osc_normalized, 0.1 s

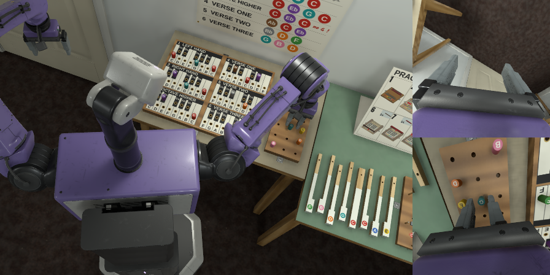R 310 -570 67, -19 9 -98, 41 91 0, 30. L 520 271 254, 0 0 -100, 0 100 0, 94. Base. Camera -269 -92 1290, 40 -11 -91, -8 -99 8

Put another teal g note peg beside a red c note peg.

[-0.001, 0.001, -0.037, 0.000, 0.000, 0.000, 0.37, 0.000, 0.000, 0.000, 0.000, 0.000, 0.000, -1.00, 0.000, 0.000, 0.000]
